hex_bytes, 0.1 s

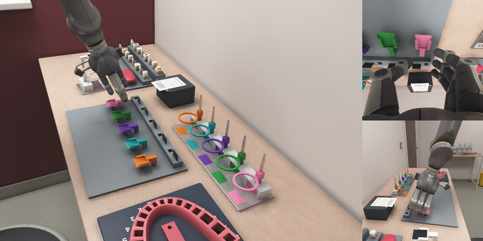R -196 522 953, 29 94 19, -44 -5 90, 49, tips 0 -37 176, 30 35 178, 0 36 178, -30 35 178. Base. Camera 1463, 2 56 83, 100 -4 0

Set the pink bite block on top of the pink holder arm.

82C7F986F800800800ACF800800800800800800800800800800800800800800800
